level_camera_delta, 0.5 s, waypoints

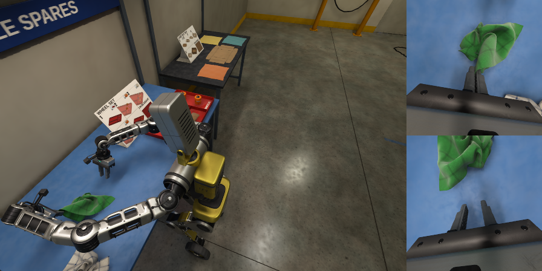R -558 934 550, -16 91 -39, -92 0 38, 31. L -676 896 325, 5 93 36, 93 8 -36, 2. Base. Camera 1005, 0 74 68, 100 0 0

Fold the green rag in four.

R539507433506508497500 L500500500500500500498 B500500500
